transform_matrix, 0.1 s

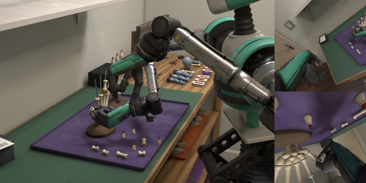R 554 -98 112, 85 -51 16, 48 60 -64, 2, tips 15 35 124, 16 59 125, 7 44 68, -10 41 61, -22 40 55. L 457 294 296, 0 0 -100, -94 34 0, 12, tips 15 -28 125, 15 -66 126, 6 -44 74, -10 -41 66, -22 -39 60. Base. Camera 489 1299 644, -6 -95 -31, -100 5 3
right matrix: -0.230 0.483 0.845 0.554 -0.613 0.603 -0.511 -0.098 -0.756 -0.636 0.157 0.112; gripper: 0.002; thumb: 0.015 0.035 0.124; index: 0.016 0.059 0.125; middle: 0.007 0.044 0.068; ring: -0.010 0.041 0.061; little: -0.022 0.040 0.055
left matrix: -0.340 -0.941 -0.001 0.457 -0.940 0.340 -0.005 0.294 0.005 -0.001 -1.000 0.296; gripper: 0.012; thumb: 0.015 -0.028 0.125; index: 0.015 -0.066 0.126; middle: 0.006 -0.044 0.074; ring: -0.010 -0.041 0.066; little: -0.022 -0.039 0.060
base: 0.000 0.000 0.000

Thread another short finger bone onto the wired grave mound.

right matrix: -0.230 0.483 0.845 0.544 -0.613 0.603 -0.511 -0.088 -0.756 -0.636 0.157 0.117; gripper: 0.004; thumb: 0.015 0.033 0.124; index: 0.016 0.061 0.125; middle: 0.007 0.044 0.067; little: -0.021 0.041 0.054
left matrix: -0.436 -0.900 0.016 0.451 -0.900 0.436 -0.008 0.283 0.000 -0.018 -1.000 0.279; gripper: 0.013; thumb: 0.015 -0.027 0.125; index: 0.015 -0.067 0.126; middle: 0.006 -0.043 0.074; ring: -0.010 -0.040 0.066; little: -0.021 -0.039 0.060
